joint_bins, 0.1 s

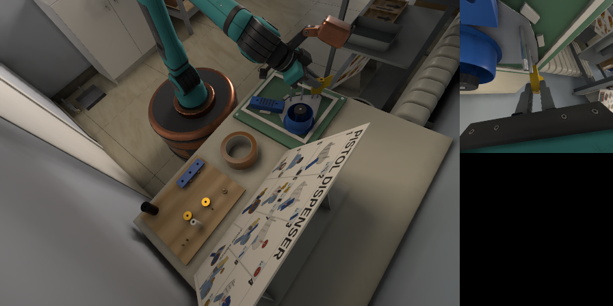R joints 6 2 107 43 46 -70, 777 36 91, 54 44 -72, -64 77 -1, 15. Camera 972 -441 605, -43 25 -87, 75 63 -19

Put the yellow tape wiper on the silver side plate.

128 128 129 129 127 126 0
